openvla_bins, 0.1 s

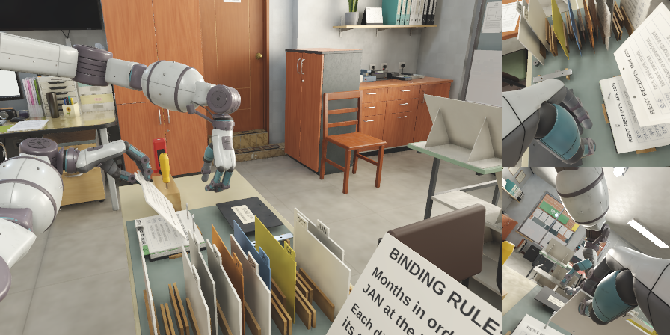R -304 26 1010, 63 62 47, 69 -72 4, 0, tips 21 48 153, 33 67 155, 10 67 155. L -131 43 1110, -42 71 56, -50 -70 51, 18, tips 21 -39 153, 30 -77 154, 6 -77 155. Base. Camera 1351, -2 -94 -34

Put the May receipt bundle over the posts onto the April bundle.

126 129 132 133 131 117 0 128 128 128 128 128 128 128 128 128 128 128 128 128 128 128 38 128 128 128 128 128 128 128 128 128 128 128 128
